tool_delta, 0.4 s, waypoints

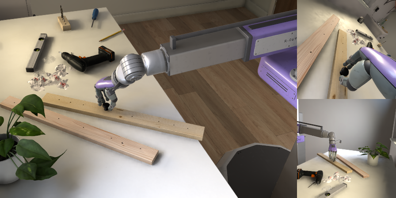R -115 795 929, 1 100 1, -79 1 62, 29, tips 15 26 121, 21 70 124, 3 70 123, -13 65 119, -27 67 107. Camera 842, 3 63 77, 100 -5 0

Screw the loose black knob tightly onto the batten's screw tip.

R499499499499501406503t500499500i500501499m500500500r500506500l500504500
